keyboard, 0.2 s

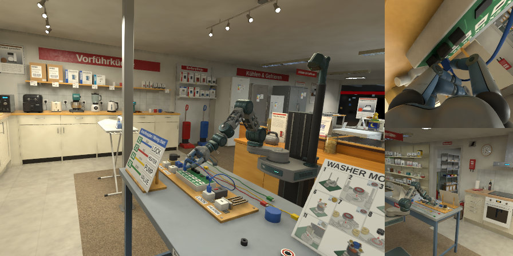R -14 394 1187, -74 52 -43, -45 -85 -27, 0, tips 0 25 125, 16 0 154, 0 -17 91, -17 0 155. Base. Camera 467, 1 15 99, 100 -5 0

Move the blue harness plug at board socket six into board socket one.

> r2
